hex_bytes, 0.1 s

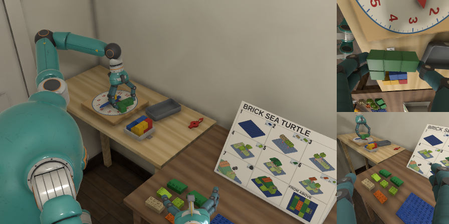R 69 787 681, 3 28 96, 99 -13 1, 126, tips 0 -75 146, 12 74 147, -12 74 147. L -193 900 1332, 17 96 -21, 79 0 61, 77, tips 0 47 145, 12 -47 147, -12 -47 147. Base. Camera 1013, 0 58 81, 100 -1 0

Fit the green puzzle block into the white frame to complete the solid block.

80080080080080080000080080080080080080080080080071E7F184B7E2800766823800800800800800800800800800800800800
